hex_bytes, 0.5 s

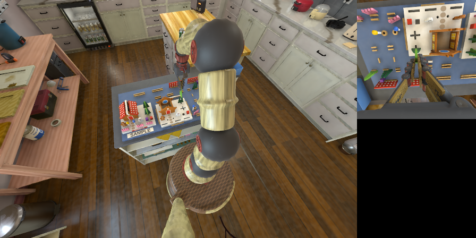R 19 625 627, -1 100 0, -96 -1 -28, 6. Base. Camera 836, 0 87 50, 100 0 0

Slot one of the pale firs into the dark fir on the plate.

80C7F98568067F57C4FFF800800800
